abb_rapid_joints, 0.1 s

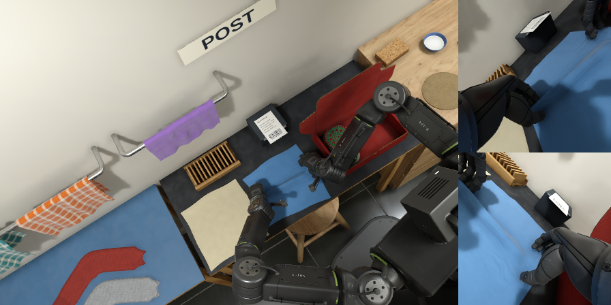R joints 94 11 -122 108 45 -71 121, 477 15 16, 1 5 -100, 99 -11 0, 51, tips 12 9 105, 18 70 105, 3 74 106, -11 70 103, -23 72 92. L joints 106 46 -142 106 -138 21 -106, 530 201 12, -1 -5 -100, -92 39 -1, 17, tips 13 -24 104, 18 -53 105, 4 -55 104, -11 -50 102, -23 -51 92. Torso joints 658. Base. Camera 138 340 1502, 38 -10 -92, -67 -72 -19
T_ROB_R: MoveAbsJ [94.0,11.3,-121.9,107.7,44.6,-71.3,121.0], vmax, fine, tool0;
T_ROB_R: g_MoveTo 50.6;
T_ROB_R: Set_thumb [12.5,8.8,104.6];
T_ROB_R: Set_index [18.0,69.9,105.2];
T_ROB_R: Set_middle [3.3,74.2,106.1];
T_ROB_R: Set_ring [-10.9,69.7,102.5];
T_ROB_R: Set_little [-23.2,71.9,91.8];
T_ROB_L: MoveAbsJ [106.2,46.5,-141.6,105.8,-138.0,21.3,-106.3], vmax, fine, tool0;
T_ROB_L: g_MoveTo 17.0;
T_ROB_L: Set_thumb [13.2,-24.4,103.7];
T_ROB_L: Set_index [17.6,-53.0,104.8];
T_ROB_L: Set_middle [3.8,-54.9,104.3];
T_ROB_L: Set_ring [-10.9,-50.0,102.3];
T_ROB_L: Set_little [-23.5,-51.4,91.5];
Set_torso [658.0];
Set_base [0.0,0.0,0.0];

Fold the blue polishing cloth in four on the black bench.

T_ROB_R: MoveAbsJ [93.7,11.4,-121.9,109.1,43.3,-72.4,122.6], vmax, fine, tool0;
T_ROB_R: g_MoveTo 49.9;
T_ROB_R: Set_thumb [12.5,8.4,104.7];
T_ROB_R: Set_index [18.0,70.2,105.2];
T_ROB_R: Set_middle [3.3,71.2,105.1];
T_ROB_R: Set_ring [-10.9,70.0,102.5];
T_ROB_R: Set_little [-23.1,71.4,91.8];
T_ROB_L: MoveAbsJ [106.1,46.4,-141.7,105.7,-138.0,21.3,-106.3], vmax, fine, tool0;
T_ROB_L: g_MoveTo 18.9;
T_ROB_L: Set_thumb [13.2,-22.6,104.5];
T_ROB_L: Set_index [17.6,-54.0,105.8];
T_ROB_L: Set_middle [3.7,-55.8,105.3];
T_ROB_L: Set_ring [-10.9,-50.6,102.3];
T_ROB_L: Set_little [-23.4,-52.0,91.5];
